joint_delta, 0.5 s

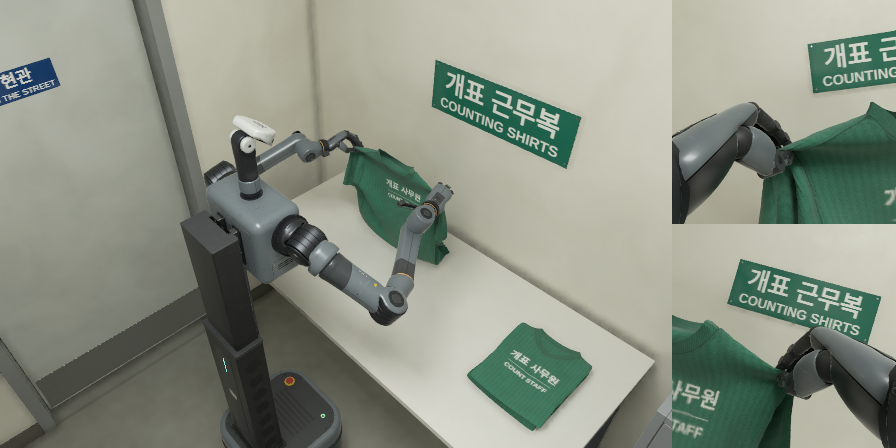R joints 19 56 -29 107 -4 -22 84, 680 -209 431, 62 41 -66, 75 -8 66, 0, tips 16 45 121, 24 56 125, 6 56 125, -13 50 121. L joints 15 46 -5 103 -145 27 -135, 679 210 435, 66 -45 -60, -74 -26 -62, 0, tips 18 -40 122, 24 -56 125, 6 -55 125, -13 -49 121. Torso joints 841. Base. Camera -599 -1172 1668, 48 58 -65, 75 -66 -4

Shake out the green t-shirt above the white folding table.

R382536513580476499520501t504521490i499482492m500491496r500501500 L388577484561568445488500t503476489i498519492m500510495r500500500 B500500500
